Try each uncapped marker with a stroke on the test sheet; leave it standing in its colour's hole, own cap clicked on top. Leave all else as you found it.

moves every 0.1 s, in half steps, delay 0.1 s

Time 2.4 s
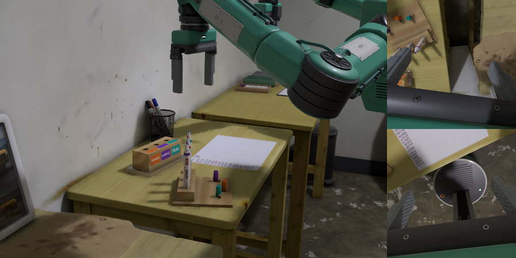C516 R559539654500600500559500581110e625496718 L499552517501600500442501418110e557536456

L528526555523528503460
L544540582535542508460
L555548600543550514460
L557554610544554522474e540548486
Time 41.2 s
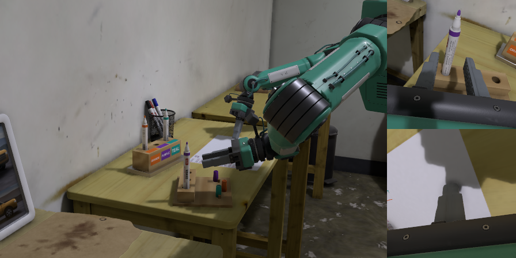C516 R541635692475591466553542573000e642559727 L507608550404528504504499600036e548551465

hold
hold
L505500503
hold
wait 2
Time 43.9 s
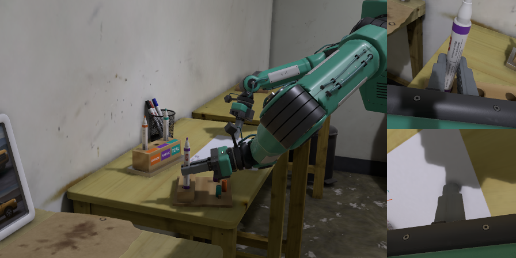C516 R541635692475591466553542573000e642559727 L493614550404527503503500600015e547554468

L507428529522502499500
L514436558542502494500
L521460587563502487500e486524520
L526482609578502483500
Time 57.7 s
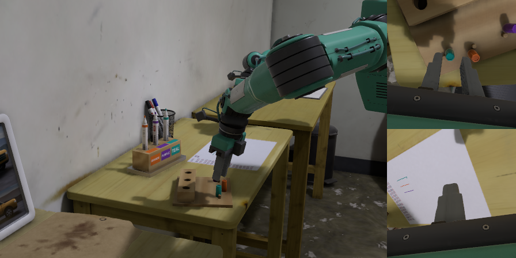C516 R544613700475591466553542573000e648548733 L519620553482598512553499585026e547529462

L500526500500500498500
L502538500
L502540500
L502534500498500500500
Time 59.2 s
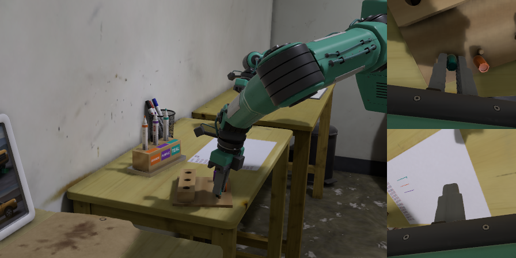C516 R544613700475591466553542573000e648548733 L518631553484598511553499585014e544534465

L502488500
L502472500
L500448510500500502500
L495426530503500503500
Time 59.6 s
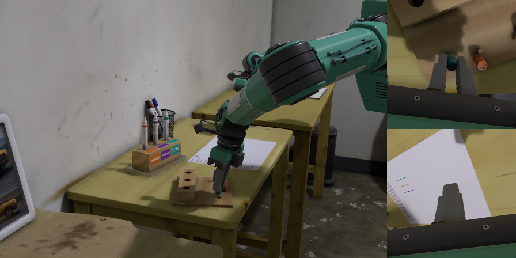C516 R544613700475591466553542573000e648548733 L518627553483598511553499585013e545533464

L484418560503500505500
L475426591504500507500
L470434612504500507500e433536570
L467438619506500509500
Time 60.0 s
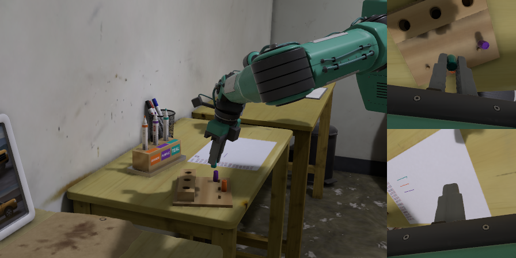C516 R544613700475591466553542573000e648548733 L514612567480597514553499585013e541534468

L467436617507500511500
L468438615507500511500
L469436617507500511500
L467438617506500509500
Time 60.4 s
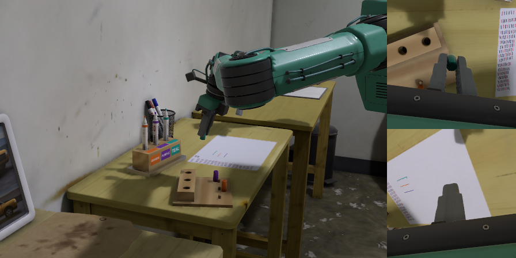C516 R544613700475591466553542573000e648548733 L507600591473595518553499585013e527541486

L460442615506500509500
L452450606504500509500e458500601
L439460597504500507500
L430474585503500505500
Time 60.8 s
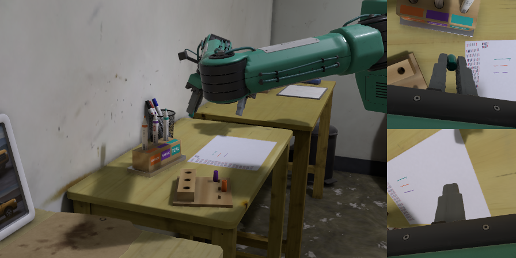C516 R544613700475591466553542573000e648548733 L497589615468592521553499585013e517543507

L431488564
L444496542
L464498521
hold
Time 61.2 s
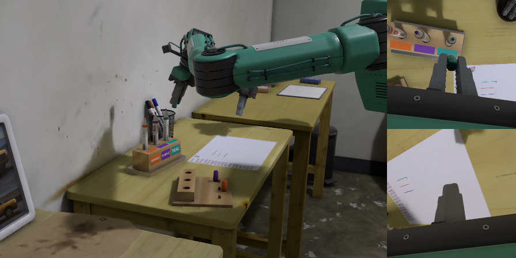C516 R544613700475591466553542573000e648548733 L484587628467592522553499585013e513543522

L498498499
hold
hold
L500500500
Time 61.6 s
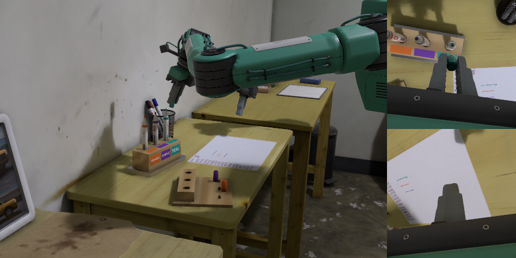C516 R544613700475591466553542573000e649548733 L483587628466592522553499585013e513543523

L499500502
L495500503
L493500506
L493500506
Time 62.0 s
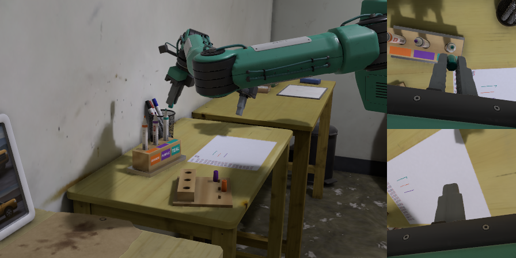C516 R544613700475591466553542573000e648548733 L481587629467592522553499585013e513543524

L495498505502498500500
L495498503
L493500504
L493500504
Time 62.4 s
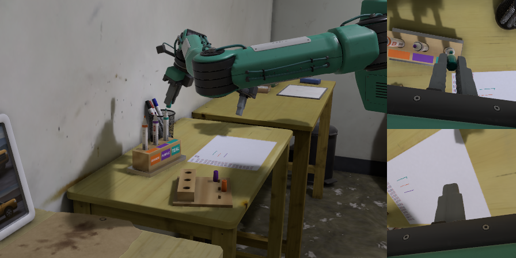C516 R544613700475591466553542573000e648548733 L480587630467592522552498585013e513543525

L493500504
L495500503
L499504502
L502506500
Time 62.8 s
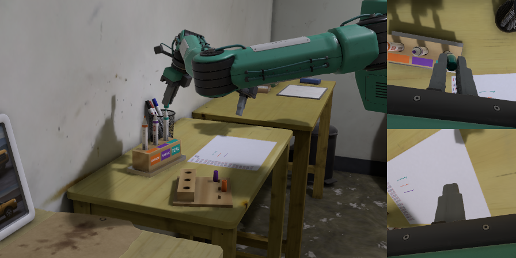C516 R544613700475591466553542573000e648548733 L478588631467592522552498585013e513543526

L503508497
L503508497
L504510499
L504510499
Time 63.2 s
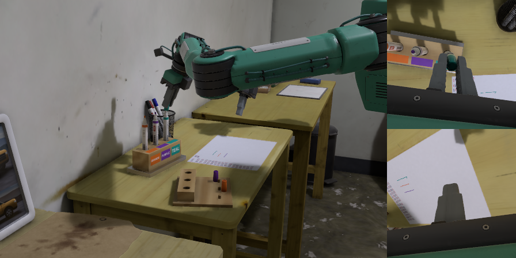C516 R544613700475591466553542573000e648548733 L478590631467592522552498585013e513544526

L505510497
L505508497
L503508497
L504508499
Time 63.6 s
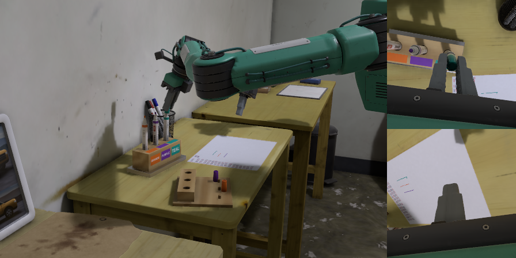C516 R544613700475591466553542573000e648548733 L479593630467592522552498585013e513545526

L502508500
L502498500
hold
hold
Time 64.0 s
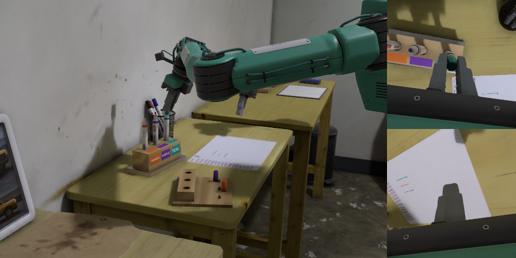C516 R544613700475591466553542573000e648548733 L479593630466591522552498585013e513546526

hold
hold
hold
hold
hold
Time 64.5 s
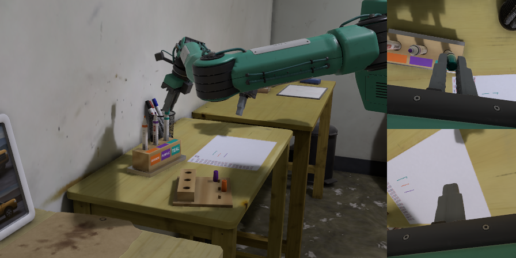C516 R544613700475591466553542573000e648548733 L479593630467592522552498585013e513546526

hold
L500496500
L498496500
L495496503
L493498504498500499500
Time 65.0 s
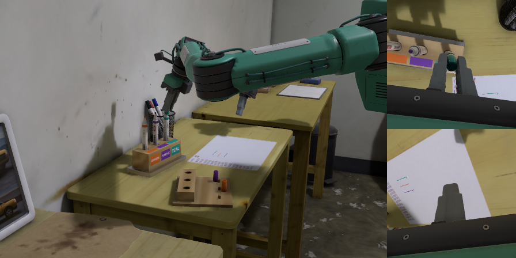C516 R544613700475591466553542573000e648548733 L478593630467592522552498585013e513546526

L497502503494500493500
L502504501490502486500
L504504501487500480500
L504504499487500479500
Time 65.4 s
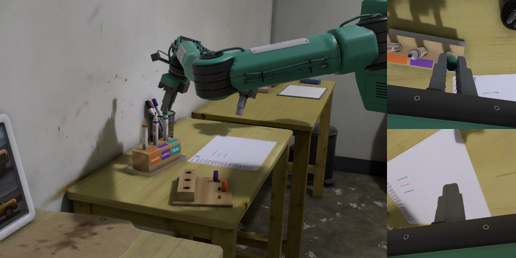C516 R544613700475591466553542573000e648548733 L477594631472594519552499585013e513545529

L504506499490500484500
L503506497496500491500
L503508497
L501510498
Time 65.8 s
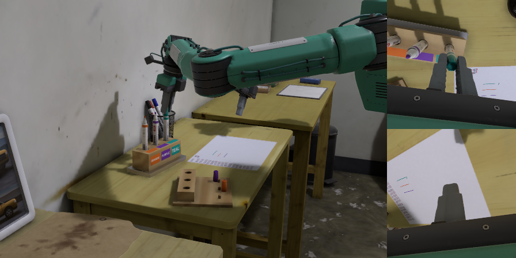C516 R544613700475591466553542573000e648548733 L477595631483598512552499585013e512545534

L501516498
L500520500
L500522500
L500528498
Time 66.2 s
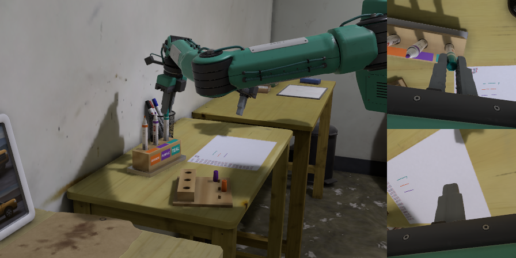C516 R544613700475591466553542573000e648548733 L478596631483598512552498585013e512545534

L501532498
L501536498
L500542498498500499500
L499546496
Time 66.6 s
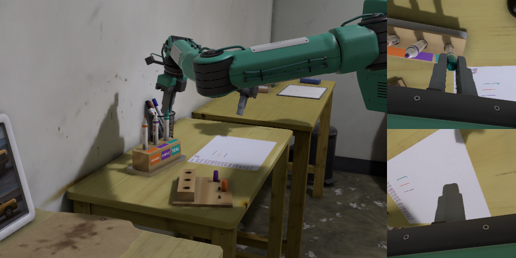C516 R544613700475591466553542573000e648548732 L478596631482598512552499585013e512545534

L499550496
L499556496
L498502499500500498500
L499502496
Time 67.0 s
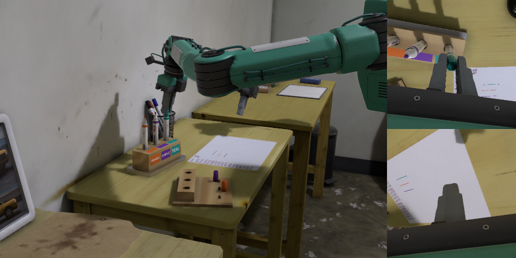C516 R545613700475591466553542573000e648549732 L478596632481597512552499585013e512546535

hold
hold
hold
hold
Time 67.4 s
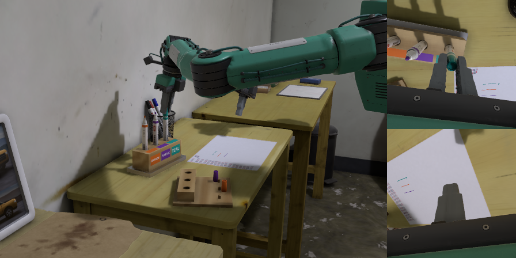C516 R544613700475591466553542573000e648548733 L477596631483598512552499585013e512545535

hold
L502498500
hold
hold
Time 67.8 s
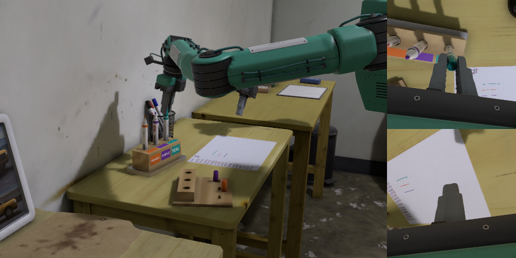C516 R544613700475591466553542573000e648548733 L477596631483598512552499585013e512545534

hold
L501500498500500500513
hold
R502500500
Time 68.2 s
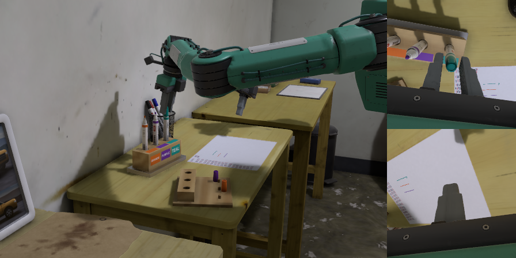C516 R544613700475591466553542573000e648548733 L477596631483598512552499585026e512545534

hold
L502492500
L503476497
L508462490500500498500
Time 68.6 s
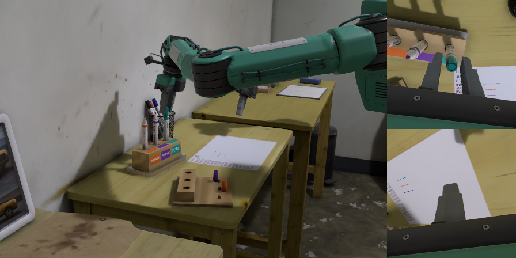C516 R544613700475591466553542573000e649548733 L477595631483598512552499585026e512545534

L525458465
L543468440500500500500
L557494414
L566518400
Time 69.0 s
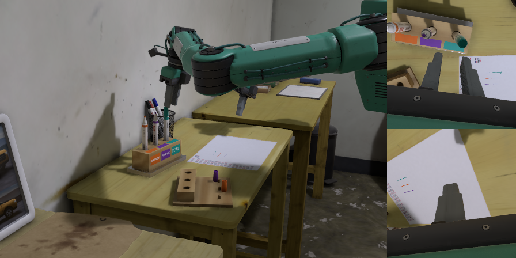C516 R544613700475591466553542573000e648548733 L483588623483598512552499585026e512543527

L571532392
L571534394
L572534396
L572534398
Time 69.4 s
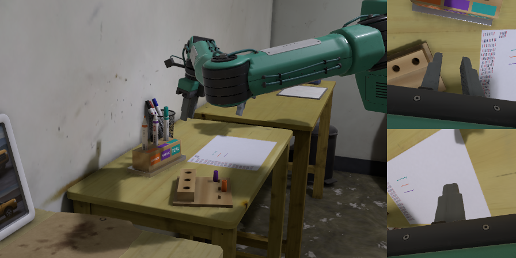C516 R544613700475591466553542573000e648548733 L497594601483598512552499585026e518544504

L570540399
L567548404
L562556409
L558562416
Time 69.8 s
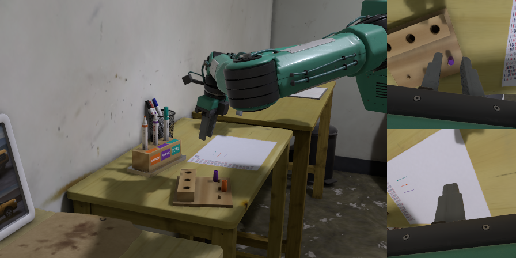C516 R544613700475591466553542573000e648548733 L511603580483598512552499585026e529541483

L552566426
L548566433
L537554448
L525536465
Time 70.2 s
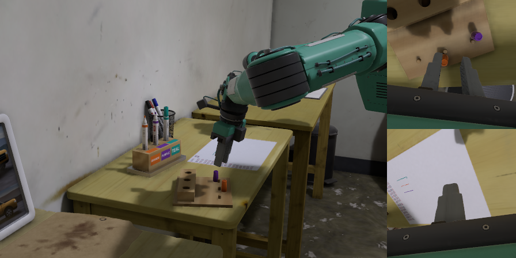C516 R544613700475591466553542573000e648548733 L521617565483598512552499585026e539537470

L514518482
hold
L502498501
hold
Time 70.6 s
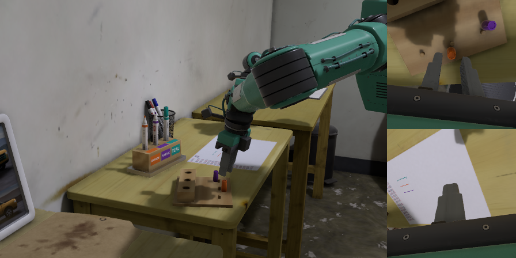C516 R544613700475591466553542573000e648548733 L523620562484598512552498585026e542535467

hold
L502500500
L502512501
L500524502498502500500
L500536502
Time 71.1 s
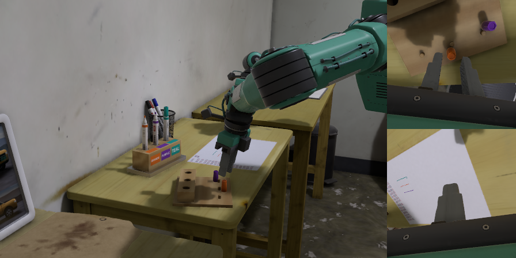C516 R544613700475591466553542573000e648548733 L523621562483598512552498585026e542536468

L500540502
L502534501
L502524501
hold
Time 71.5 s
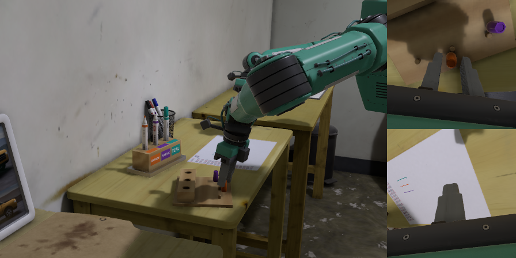C516 R544613700475591466553542573000e648548733 L523629562484598511553499585026e540539470

L502502500
L502498500
hold
L502498500500502500473
hold
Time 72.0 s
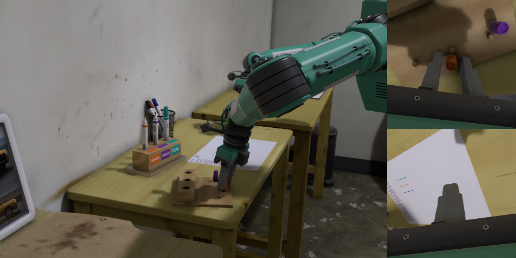C516 R544613700475591466553542573000e648548733 L523631562484598511553499585026e540540470

hold
hold
L502494500
L502480500
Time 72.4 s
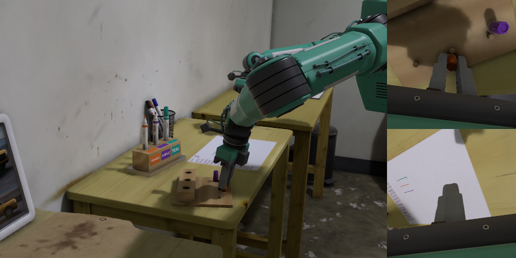C516 R544613700475591466553542573000e648548733 L523631562484598511553499584014e540540470

L500462502
L491436513502500501500
L473416525503498505500
L447412544504498507500e478490520
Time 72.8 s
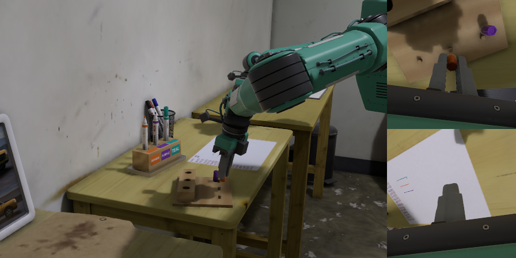C516 R544613700475591466553542573000e648548733 L521621564483598512553499585014e541538469

L426416561505500511500e465504535
L415420572507500513500e458514549
L415422572507500513500e458514549
L414420570507500513500
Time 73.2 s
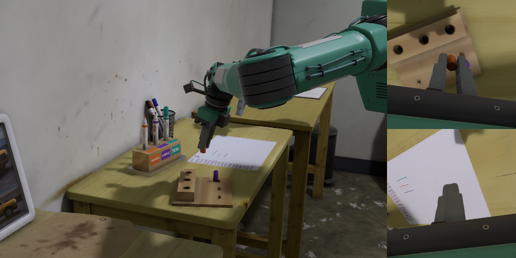C516 R544613700475591466553542573000e648549732 L505605576476596516553499585014e535538475

L414424568507500513500
L412434569507498511500
L410448569506498509500
L409464565504500507500
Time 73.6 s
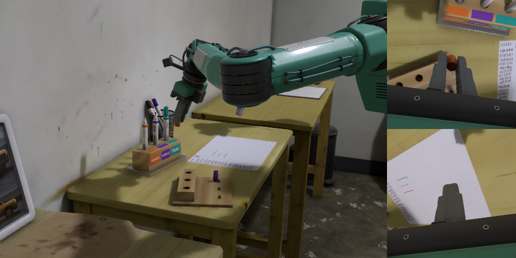C516 R544613700475591466553542573000e648549733 L486590591469593520553499585014e526539487

L413478558503500505500
L431488546
L454496530
L479500513
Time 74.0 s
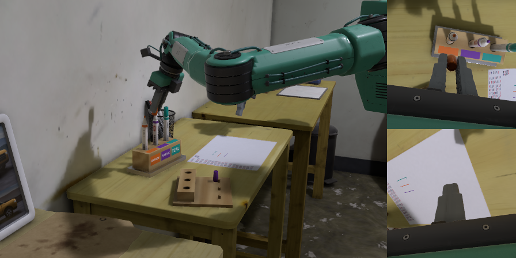C516 R544613700475591466553542573000e648549733 L469587602467592522552499585014e519542501

L495500503
L502498500
hold
hold
L499500502
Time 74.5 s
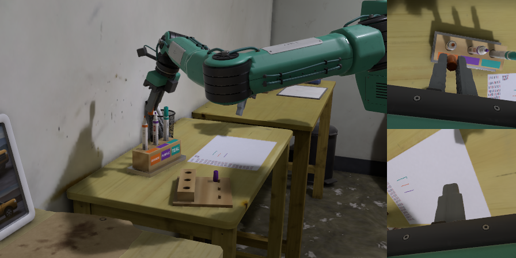C516 R544613700475591466553542573000e648549733 L467587603466591522552499585014e518542503

L497500503
L495498505
L495498505e494496516
L493498506
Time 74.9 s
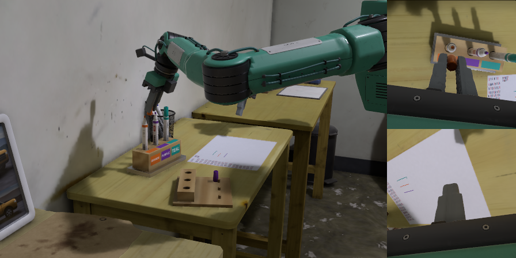C516 R544613700475591466553542573000e648549733 L466587604466592522552499585014e518542504

L493500506
L495500505
L495498505
L495498505
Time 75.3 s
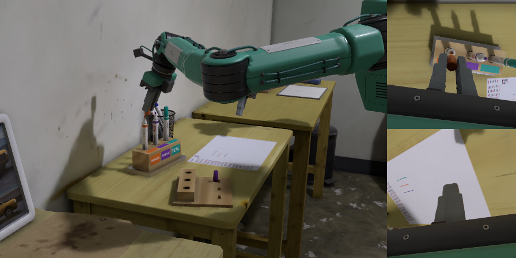C516 R544613700475591466553542573000e648548733 L465588605466592522552499585014e517542506

L495500505
L497502503
L500506500
L502508500
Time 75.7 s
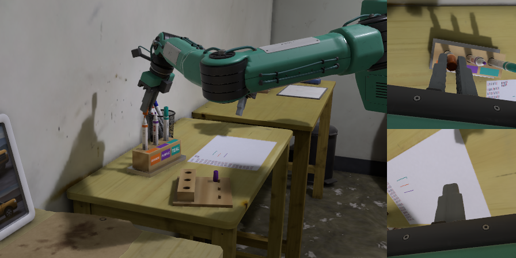C516 R544613700475591466553542573000e648548733 L463588606466592522552499585014e517542507

L504508499
L504508499
L506508499
L506508499
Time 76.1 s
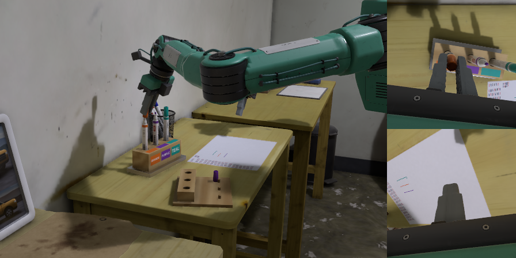C516 R544613700475591466553542573000e648548733 L463590606466592522552499585014e517543507

L506506499
L503508497
L503508497
L504510499
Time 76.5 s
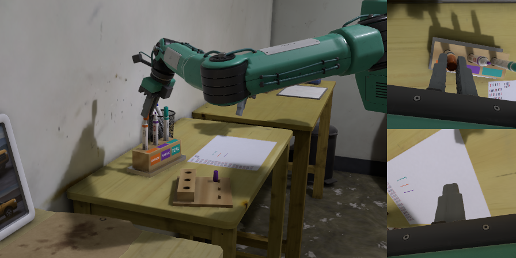C516 R544613700475591466553542573000e648548733 L464592606466591522552499585014e517544507

L504508501
L502498500
hold
hold
